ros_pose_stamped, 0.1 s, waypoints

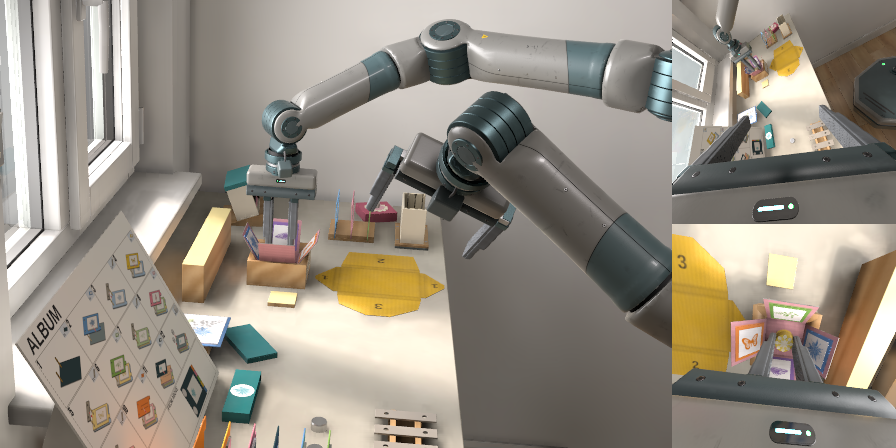R 684 -549 50, 0 0 -100, 94 -35 0, 30. L 655 56 339, -7 -73 -68, -83 41 -37, 128. Base. Camera 1131 1141 784, -29 -89 -36, -95 29 6
right_pose: {position: {x: 0.6843, y: -0.5492, z: 0.0501}, orientation: {x: -0.823, y: -0.569, z: -0.002, w: 0.001}}
right_gripper: {position: 0.0302}
left_pose: {position: {x: 0.6549, y: 0.0564, z: 0.3388}, orientation: {x: 0.424, y: -0.812, z: 0.338, w: 0.217}}
left_gripper: {position: 0.1280}
base: {forward: 0.0000, left: 0.0000, turn_left: 0.000}

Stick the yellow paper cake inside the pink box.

right_pose: {position: {x: 0.6845, y: -0.5496, z: 0.0174}, orientation: {x: -0.824, y: -0.566, z: 0.001, w: 0.003}}
right_gripper: {position: 0.0245}
left_pose: {position: {x: 0.6562, y: 0.0564, z: 0.3379}, orientation: {x: 0.424, y: -0.812, z: 0.338, w: 0.217}}
base: {forward: 0.0000, left: -0.0003, turn_left: 0.000}
